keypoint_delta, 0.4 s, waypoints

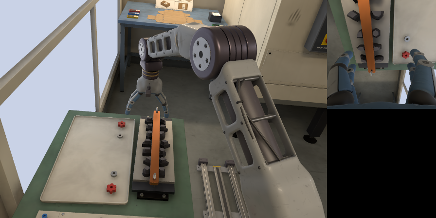R -5 578 837, 0 100 -1, -100 0 0, 126, tips 18 -73 146, 18 74 146, -18 74 147, -18 -74 147. Base. Camera 1518, 6 56 83, 100 -10 0

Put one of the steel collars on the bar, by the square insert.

R495494488496499500507500497t500507500i500493500m500493500r500507500 B500500500
